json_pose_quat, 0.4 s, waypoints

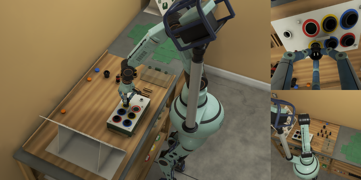R 336 185 990, 3 2 -100, 66 75 4, 29, tips 0 -22 146, 20 12 147, -20 12 147. Base. Camera -213 1238 2313, 29 -63 -72, -90 -44 2
{"arm": {"position": [0.336, 0.185, 0.990], "rotation": [0.008, 0.356, 0.934, 0.016], "gripper": 0.029, "thumb": [0.000, -0.022, 0.146], "index": [0.020, 0.012, 0.147], "middle": [-0.020, 0.012, 0.147]}, "base": [0.000, 0.000, 0.000]}

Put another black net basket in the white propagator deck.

{"arm": {"position": [0.336, 0.185, 0.957], "rotation": [0.009, 0.356, 0.934, 0.019], "gripper": 0.015, "thumb": [0.000, -0.011, 0.141], "index": [0.002, 0.004, 0.138], "middle": [-0.004, 0.001, 0.138]}}
